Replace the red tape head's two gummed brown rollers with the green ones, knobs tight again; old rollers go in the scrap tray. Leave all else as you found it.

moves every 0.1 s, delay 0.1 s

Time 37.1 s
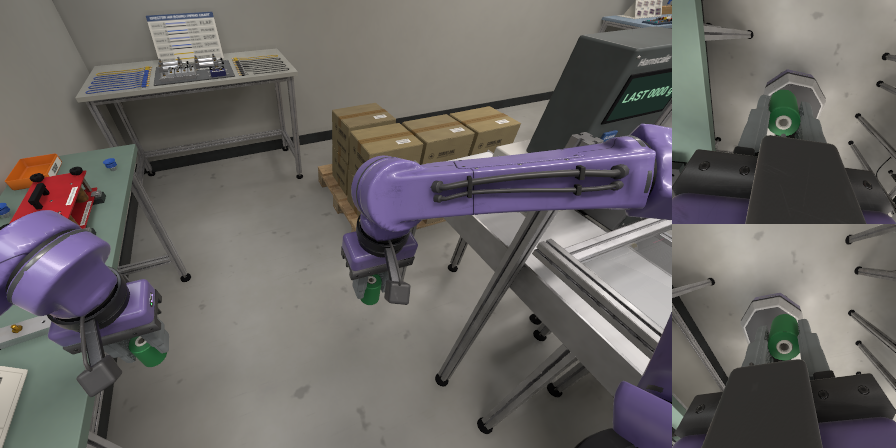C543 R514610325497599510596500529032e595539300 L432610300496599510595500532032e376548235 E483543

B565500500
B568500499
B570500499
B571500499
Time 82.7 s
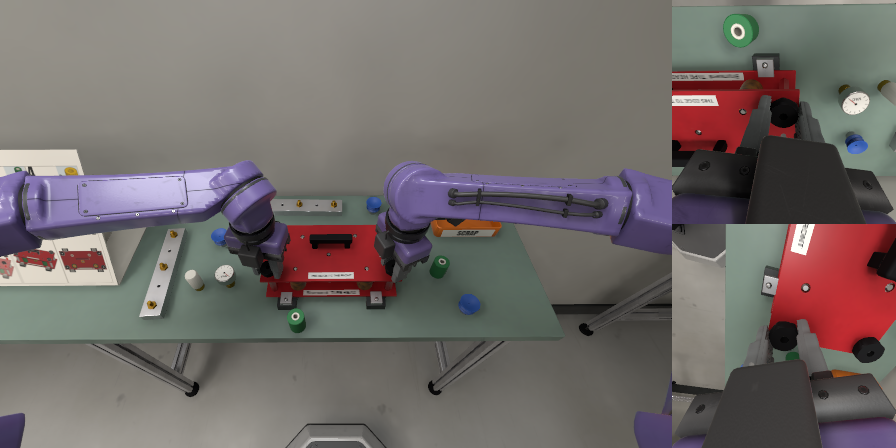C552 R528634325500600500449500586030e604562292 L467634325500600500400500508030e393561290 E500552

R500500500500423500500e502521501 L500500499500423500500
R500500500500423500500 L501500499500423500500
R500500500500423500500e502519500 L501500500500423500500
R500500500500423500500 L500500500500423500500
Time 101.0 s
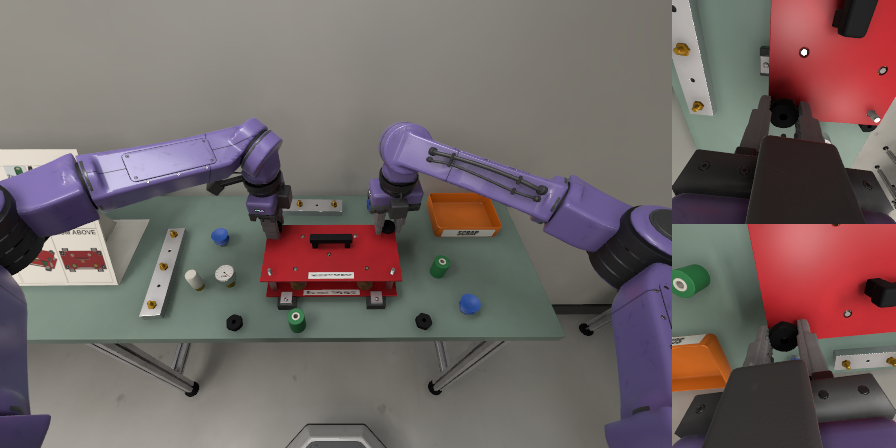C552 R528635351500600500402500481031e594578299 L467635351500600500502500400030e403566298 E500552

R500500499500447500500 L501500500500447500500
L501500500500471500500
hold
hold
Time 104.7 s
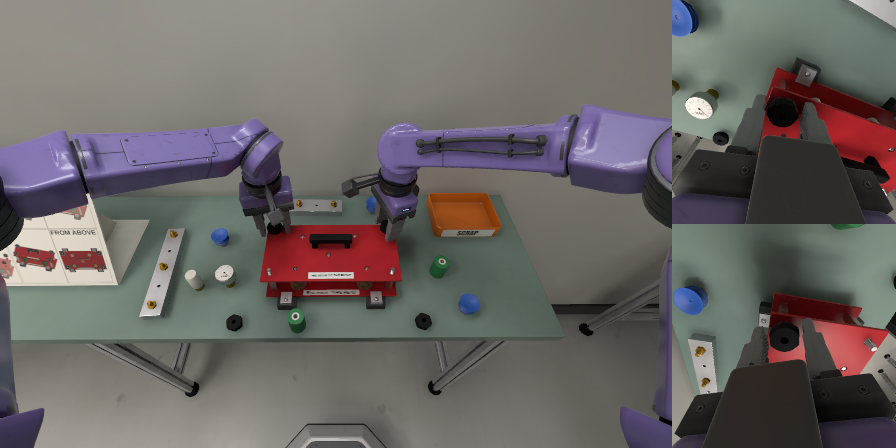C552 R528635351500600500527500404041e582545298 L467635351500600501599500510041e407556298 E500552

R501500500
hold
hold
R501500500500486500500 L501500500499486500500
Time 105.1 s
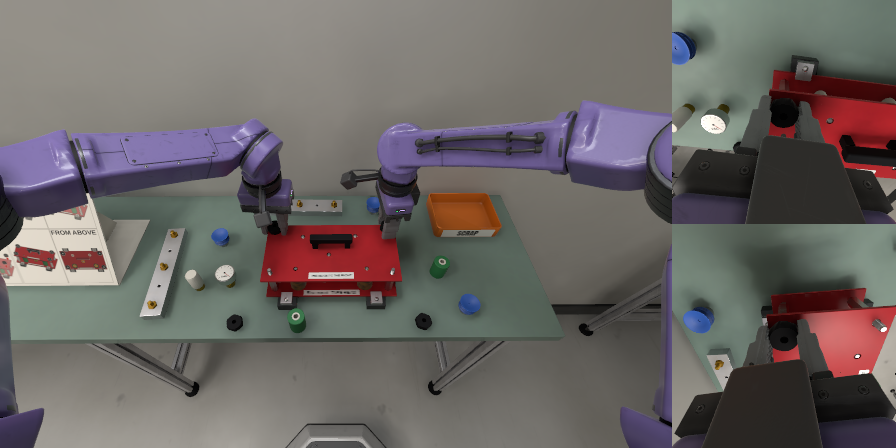C552 R528635351500600500511500401030e582544298 L467635351500600501600500495030e407555298 E500552

R501500500500462500500e509511502 L501500500499463500500
R501500500500441500500 L501500500500441500500
R501500500500429500500e515522503 L501500500500429500500
R501500500500425500500 L501500500500425500500
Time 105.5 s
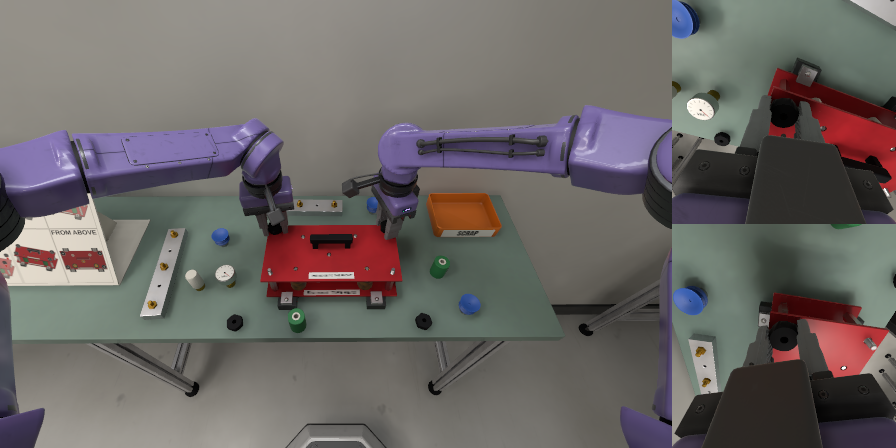C552 R528635351500600500553500415030e585549298 L467635351500600501593500538030e407556298 E500552

R500500501500423500500e513524503 L500500500500423500500
R500500501500423500500 L500500500500423500500
R500500501500423500500e511523502 L500500500500423500500e497508501
R500500501500423500500 L501500500500423500500
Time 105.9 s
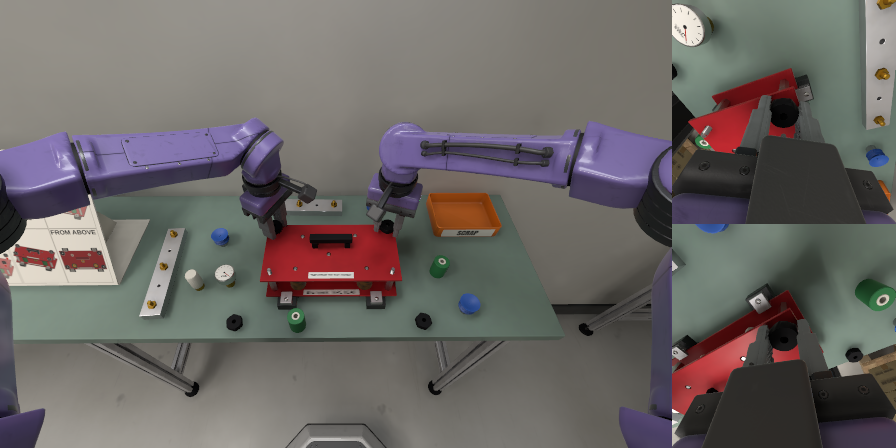C552 R528635351500600500597500476030e588554299 L467635351500600500540500592030e406557298 E500552

R500500501500423500500e509522501 L501500500500423500500
R499500501500423500500 L501500500500423500500
R499500501500423500500e506522501 L501500499500423500500
R499500501500423500500 L501500499500423500500
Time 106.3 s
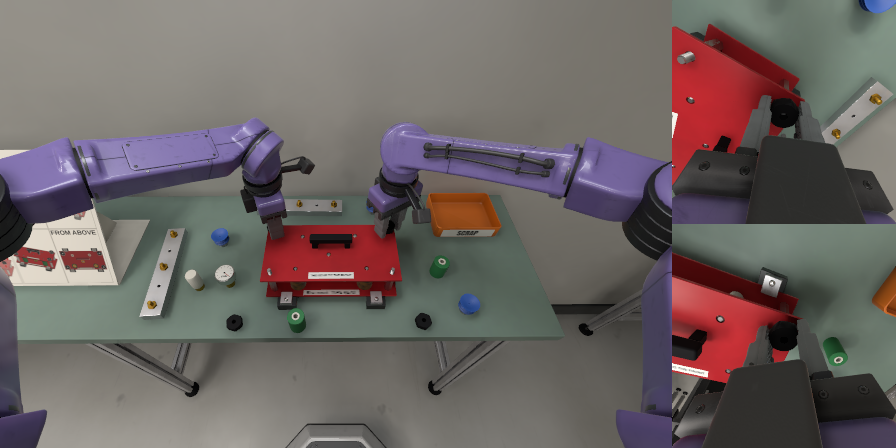C552 R528635351500600500579500561030e591561299 L467635351500600500454500589030e405559298 E500552

R498500501500423500500e505521500 L501500499500423500500
R498500500500423500500 L501500499500423500500
R498500500500423501500e502520501 L501500499500423500500
R498500500500423501500 L501500499500423500500
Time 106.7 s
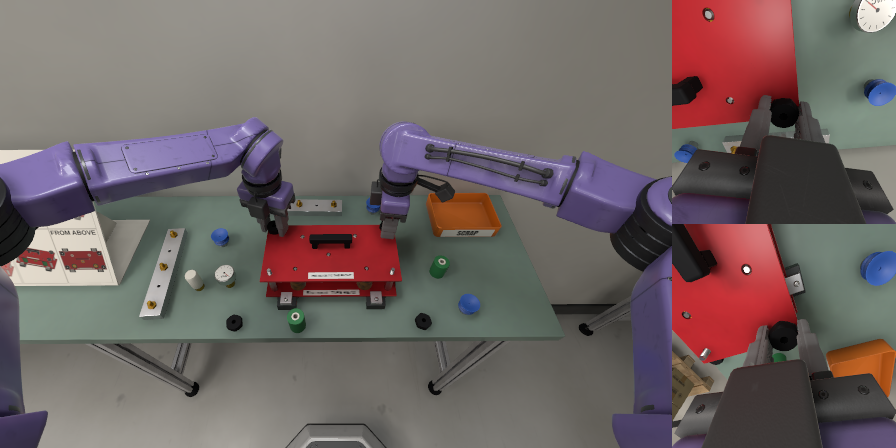C552 R528635351501600500502500600030e593568300 L467635351500600500402500520030e405561298 E500552

R498500499500423501500e502519500 L501500499500423500500
R498500499500423500500 L501500499500423500500
R498500499500422500500e500520500 L501500499500423500500e498506500
R498500499500422500500 L501500499500423500500
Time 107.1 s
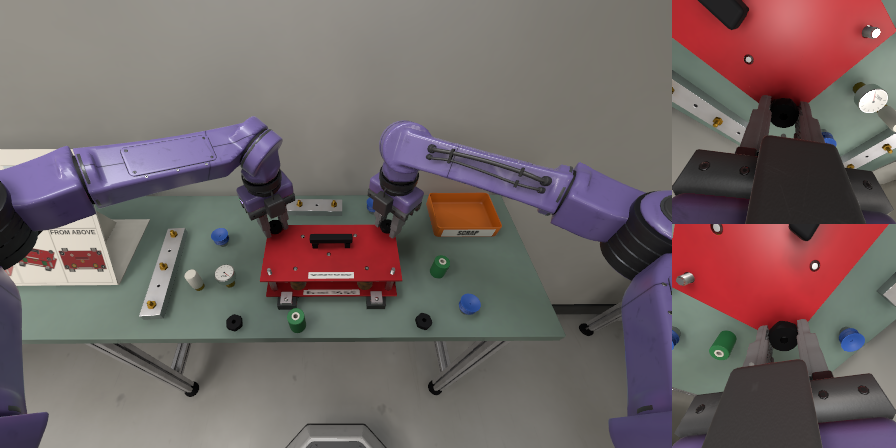C552 R528634351501600500424500565030e594573299 L467634351500600500423500436030e404563298 E500552

R499500498500423500500e500519499 L501500499500423500500
R499500498500423500500 L501500499500423500500
R499500498500423500500e500519498 L501500500500423500500
R500500498500436500500 L501500500500436500500
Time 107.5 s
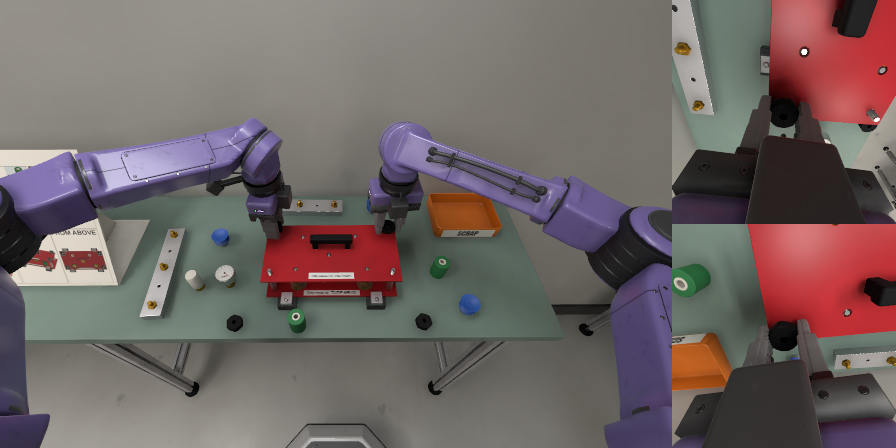C552 R528635351500600501402500481030e594579299 L467635351500600500502500400030e403566298 E500552

R500500498500459500500 L501500500500460500500
L501500500500481500500
hold
hold
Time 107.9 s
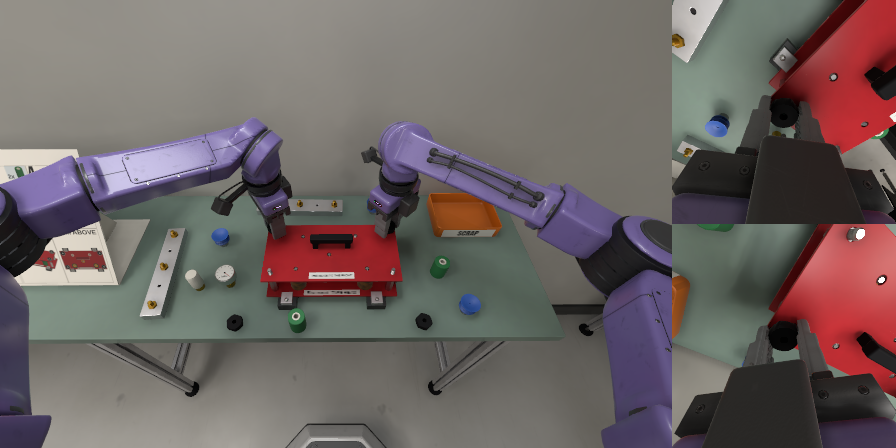C552 R528635351500600500428500431030e594583299 L467634351500600500555500416030e403567298 E500552

hold
R501500500
hold
hold
hold
R501500500500500500500
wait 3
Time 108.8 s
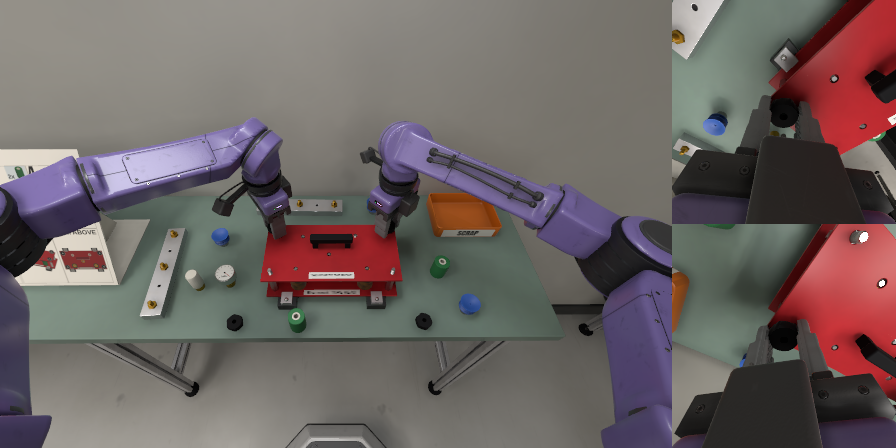C552 R528635352500600500429500430030e594583299 L467634351500600500557500418030e403568298 E500552

R501500500500500500510 L501500500500501500511
hold
hold
hold
R501500500500501500500
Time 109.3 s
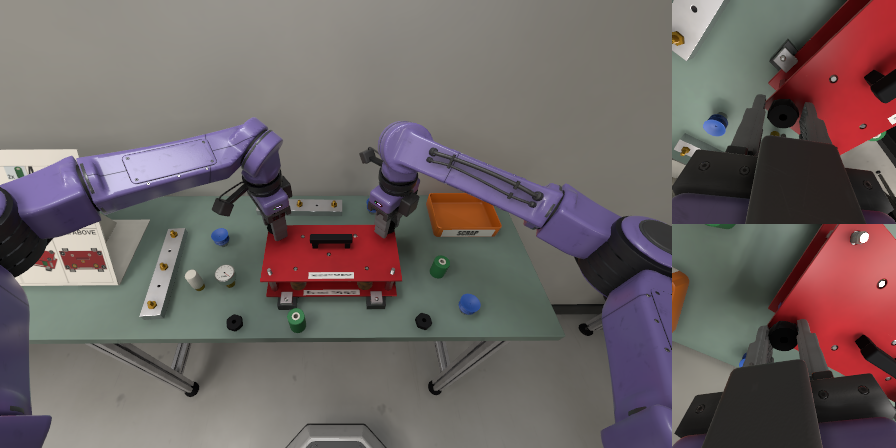C552 R528635352500600500429500429030e594583299 L467635351500600500556500417041e403568298 E500552

hold
hold
R499500499500516500500 L500500500500515500500
R499500498500540500500e499491502 L500499500500539500500
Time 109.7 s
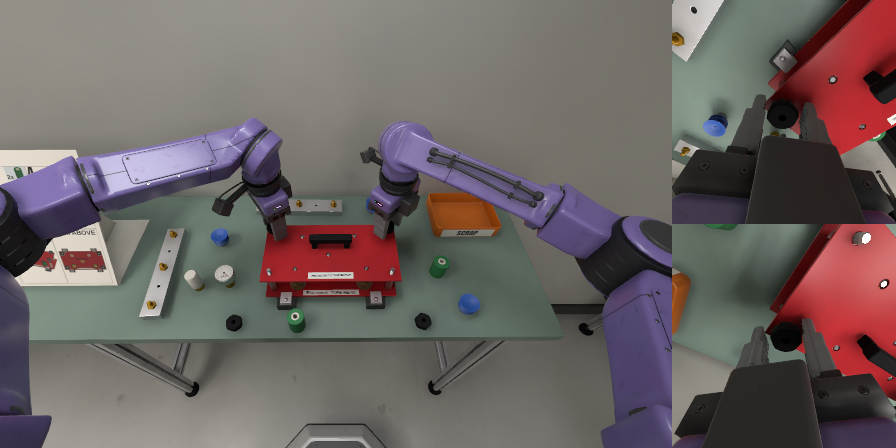C552 R528635352500600500428500430040e593583299 L467635351500600500555500417041e403568298 E500552

R500500498500561500500 L500499500500560500500
R500499499500572500500e501483501 L500499499500572500500
R500500499500576500500e499484502 L500500500500576500500
R500499500499577500500 L500500499500577500500
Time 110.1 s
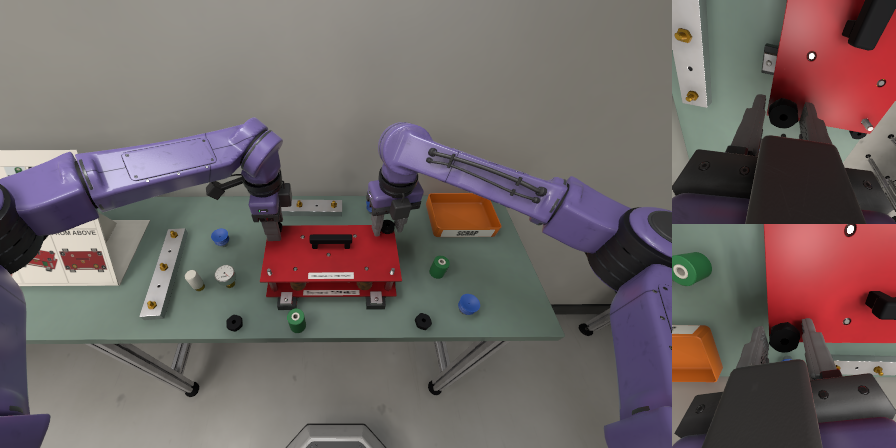C552 R528635351500600501400500490040e594579299 L467635351500600500492500400041e403566298 E500552

R500499500499577500500e499483502 L500500500500577500500
R500499500500577500500 L500499500500577500500
R500500500500577500500e499484500 L500500500500577500500
R500500500500577500500 L500500500500577500500
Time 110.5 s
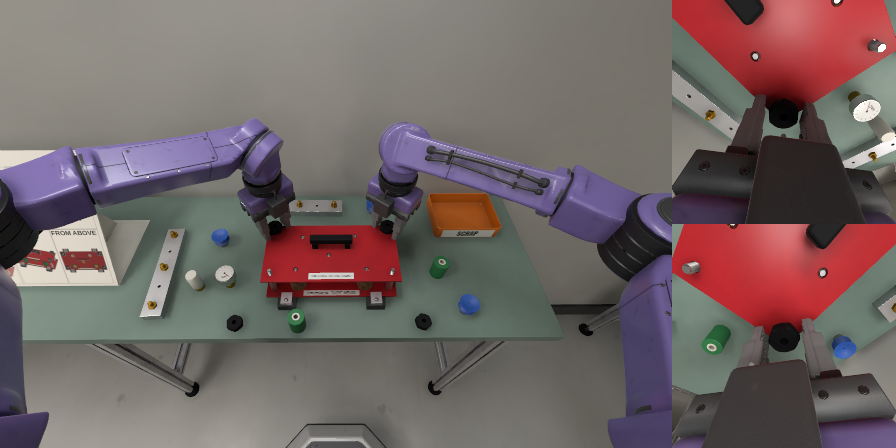C552 R528635351500600500430500571040e594574300 L467635351500600500417500444041e404563298 E500552

R500500500500577500500e496484501 L500500500500577500500
R500499500500577500500 L500500500500577500500
R500500500500577500500e496483500 L500500500500577500500
R500499500500577500500 L500499500500577500500
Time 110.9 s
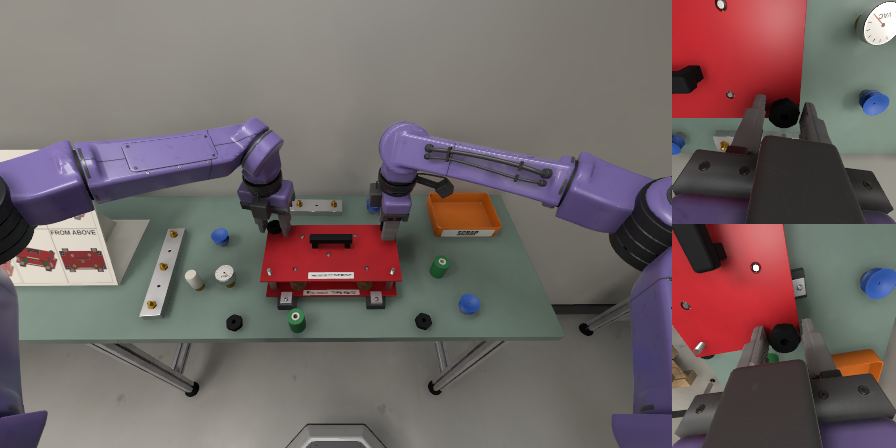C552 R528635351500600500512500599040e593567300 L467635351500600500404500529041e405560298 E500552

R500500499500577500500e494482500 L500499499500577500500
R500499500500577500500 L500499500500577499500
R500500500500577501500e494482499 L500500500500577499500
R500499500500577501500 L499500500500577500500
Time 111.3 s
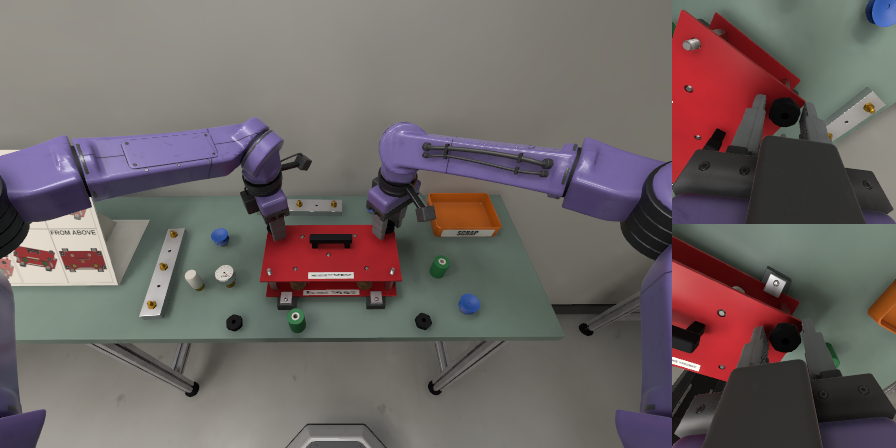C552 R528635351500600500585500553040e591561300 L467634351500600500463500593041e406558298 E500552

R500500500500577500500e492481498 L500500500500577500500
R500499500499577500500 L500500500500577500500
R500500500500577500500e489480498 L500500500500577500500
R500499500500577500500 L500500500500577500500
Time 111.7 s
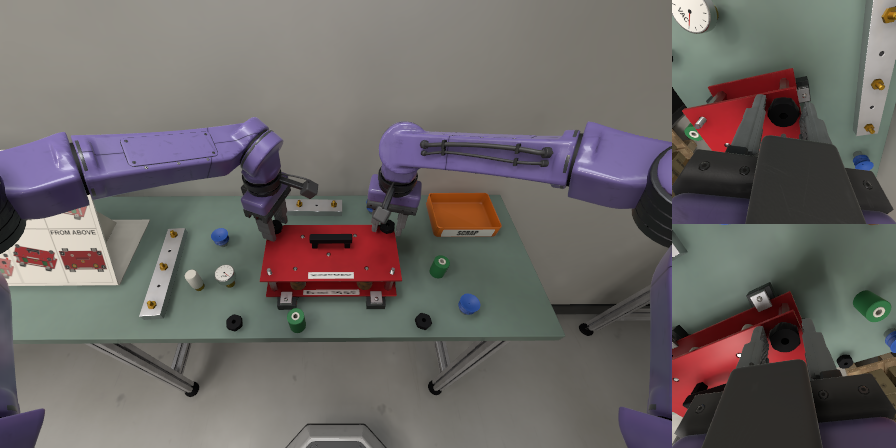C552 R528635351500600500594500467040e588554299 L467634351500600500549500587041e406557298 E500552

R500500499500577500500e487479497 L500500500500577500500
R500499500500577500500 L500500500500577500500
R500500500500562500500e488484497 L500500500500562500500
R500499500500538500460 L500499500500537501460
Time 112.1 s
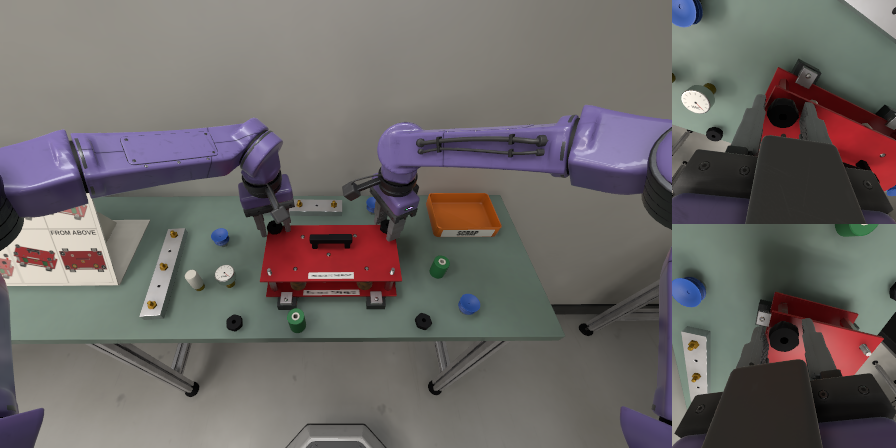C552 R528635351500600500534500406040e583546298 L467635351500600500599500517041e407556298 E500552

R500500500 L500499500500516500500
hold
L501500500500501500500
hold
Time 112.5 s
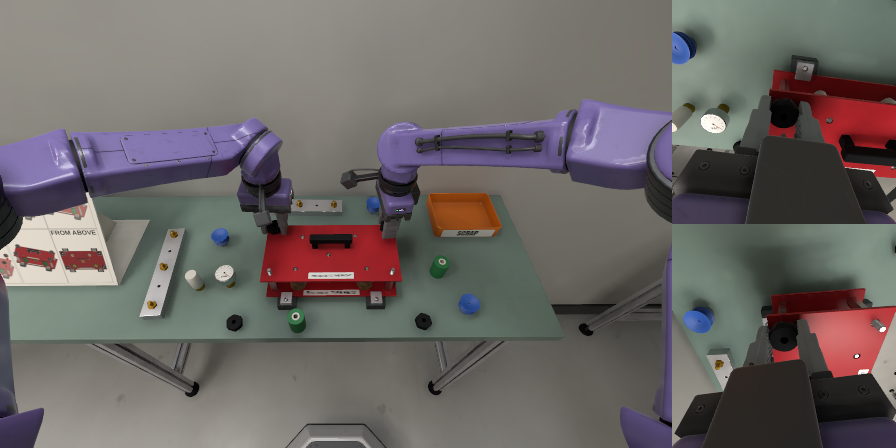C552 R528635351500600500512500401030e581544298 L467635351500600500600500495030e407555298 E500552

R500500500500484500500 L501499500500484500500
R500500500500460500500e510512502 L501499500500460500500
R500500500500439501500 L501499500500439500500
R500500500500428501500e516522503 L501499500500428500500
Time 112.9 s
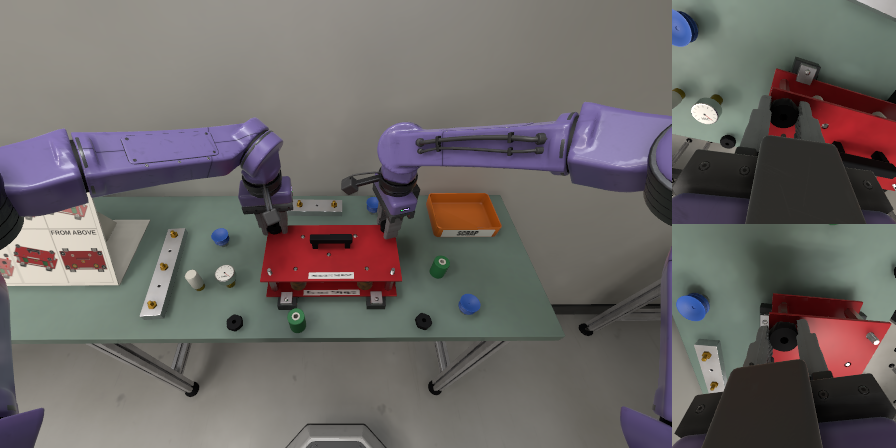C552 R528635351500600500536500407030e582545298 L467635351500600500598500520030e407555298 E500552

R500500500500424501500 L501499500500424500500
R500500500500423500500e515524502 L501499499500423500500
R500500501500423500500 L501499499500423500500
R500500501500423500500e511523502 L501499499500422500500
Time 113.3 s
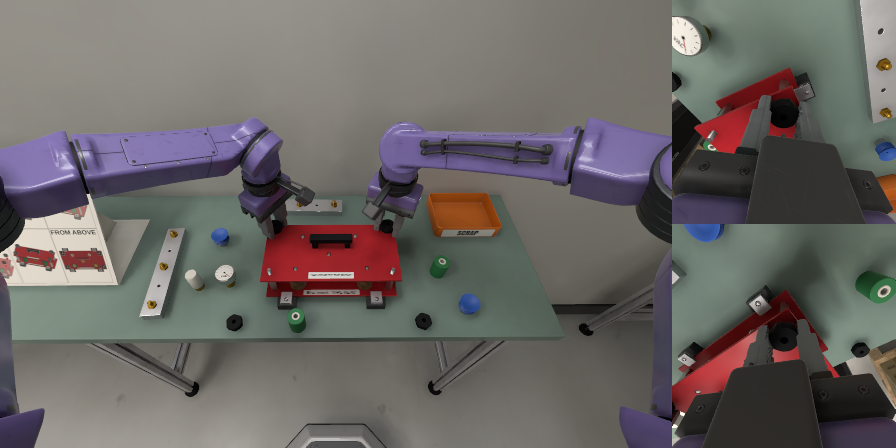C552 R528635351500600500595500468030e587552299 L467634351500600500548500587030e406556298 E500552

R499500501500423500500 L501499500500422500500
R499500501500423500500e508523502 L501499500499422500500
R499500501500423500500 L501499500500423500500e498508501
R499500501500423501500 L501499500500423500500
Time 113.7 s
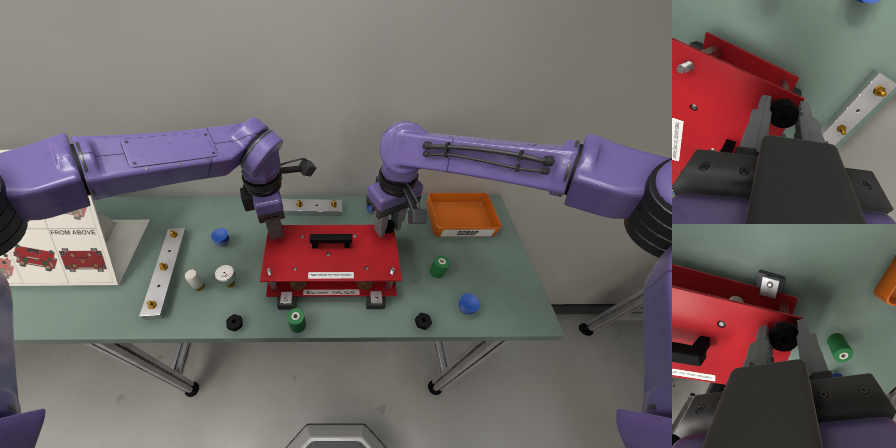C552 R528635351500600500584500554030e590559299 L467634351500600500462500593030e406557298 E500552

R499500501500423501500e505520501 L501499500500422500500
R499500500500423500500 L501499500500422499500
R499500500500423500500e503521501 L501499500500422500500
R498500500500423501500 L501499500500422500500
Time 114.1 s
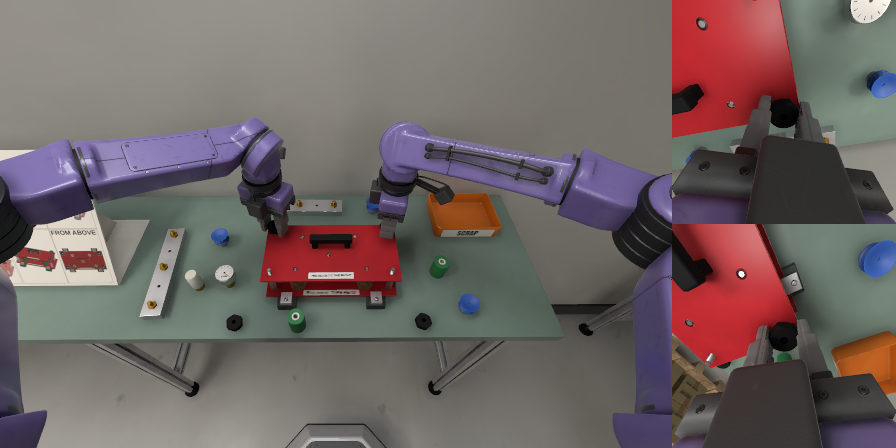C552 R528635351501600500511500599030e593566300 L467635351500600500404500529030e405560298 E500552

R498500500500423500500e501520501 L501499500500422500500
R498500500500422500500 L501499500501422500500
R499500499500422500500e501519500 L501499500501423500500e498505500
R499500499499422500500 L501499500500423500500
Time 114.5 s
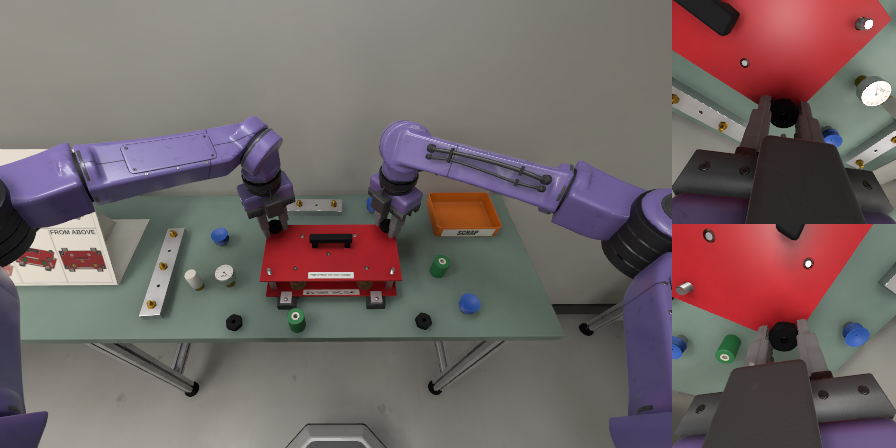C552 R528634351500600501430500571030e593572300 L467634351500600500418500443030e404562298 E500552

R499500499499423500500e499518500 L501499500500423500500
R499500499500423500500 L501499500500422500500
R499500499500423500500e499519499 L501499500500422500500
R499500499500423500500 L500499500500422500500
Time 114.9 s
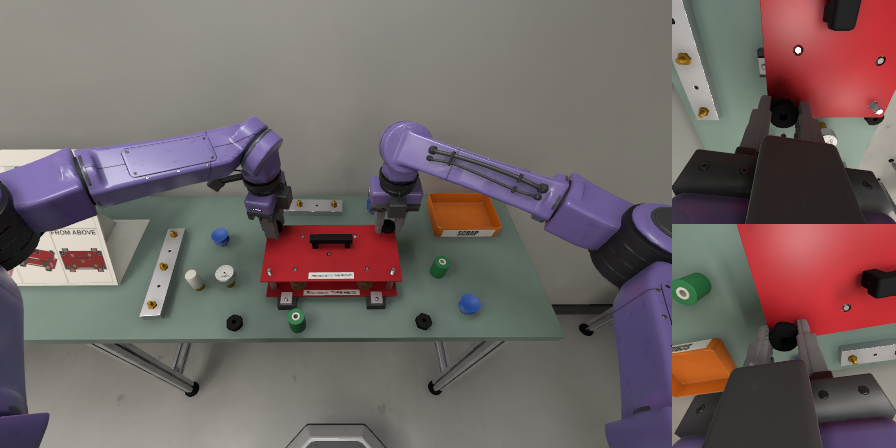C552 R528635351500600500401500490030e594578299 L467634351500600500492500400030e404564298 E500552

R500500499500438500500e497516500 L500499500500438500500
R500500499500462500500 L500499500500462500500e498508500
hold
hold
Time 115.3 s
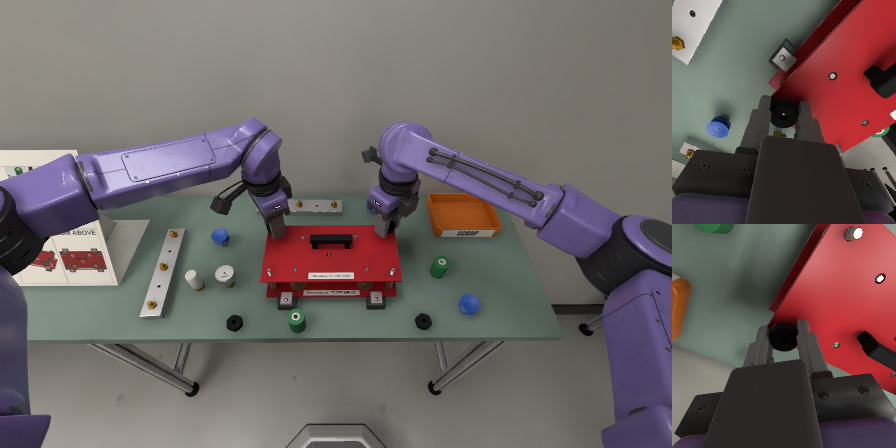C552 R528635351500600500427500432030e594583299 L467634351500600500554500416030e403566298 E500552

L501499500500498500500
hold
hold
hold
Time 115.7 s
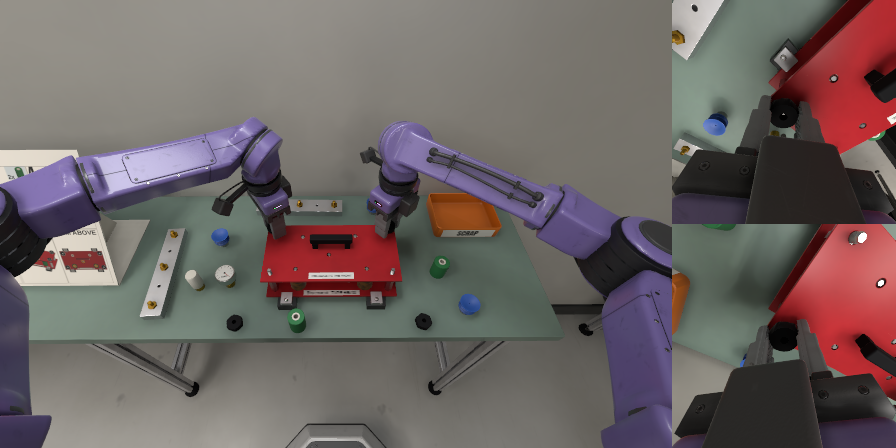C552 R528635351500600500428500430030e594583299 L467634351500600500556500417030e403567298 E500552

R500500499500500500511 L501499500500500500511
hold
hold
hold
R500499500500506500500 L499501499500506500500
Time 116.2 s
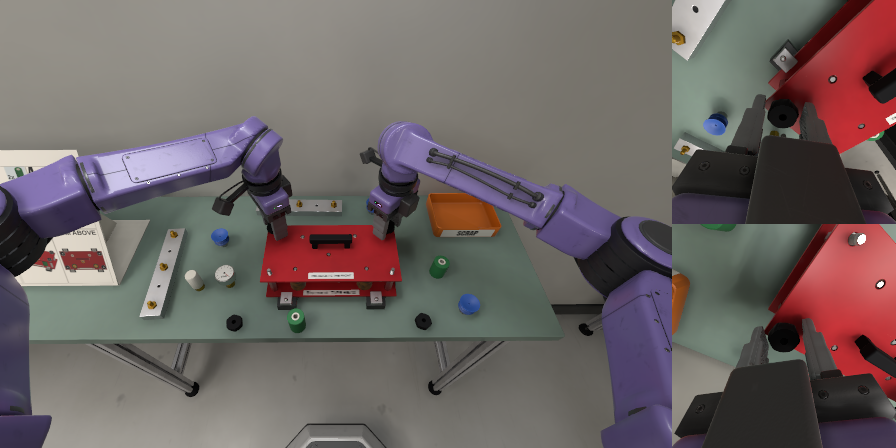C552 R528635351500600500429500430041e593583299 L467634351500600500556500417041e403567298 E500552

R500499500500527500500 L499501499500528500500
R500499500500551500500e501489501 L500500499500551500500
R500500500500568500500 L500499500500568500500
R500500500500575500500e499485502 L500499500500574500500
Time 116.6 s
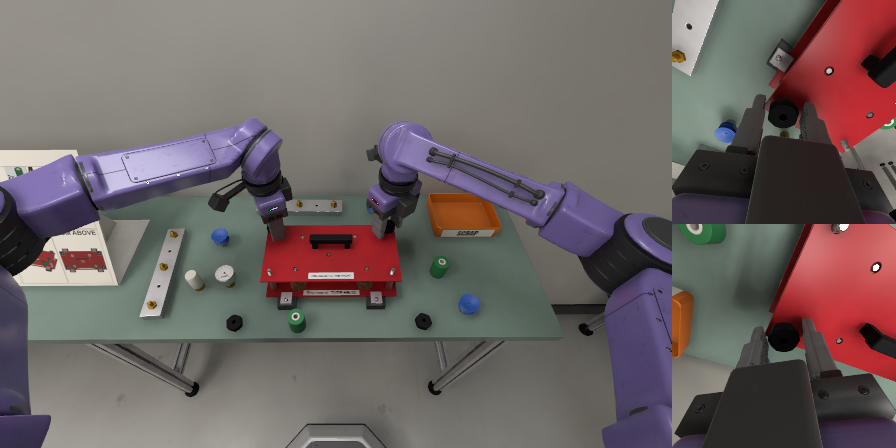C552 R528635351500600500413500450041e594581299 L467634351500600500534500406041e403566298 E500552

R501500500500576500500 L500500500500576500500
R500500500500577500500e500483501 L500500500500577500500
R500499500500577500500 L500500500500577500500
R500499500500577500500e499482500 L500500500500577500500
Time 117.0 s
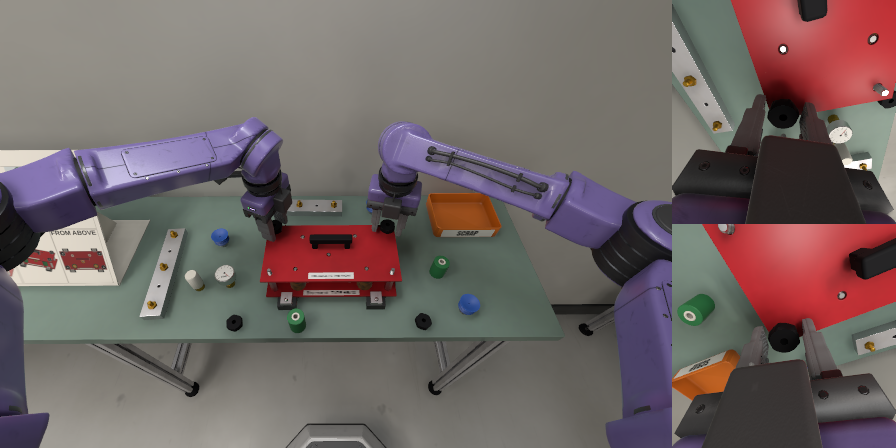C552 R528635351500600500406500534041e594576299 L467634351500600500450500414041e404564298 E500552

R500499500500577500500e497483501 L500499500500577500500
R500500500499577500500 L500499500500577500500
R500500500499577500500e497483500 L500500500500577500500
R500499500500577500500 L500500500500577500500
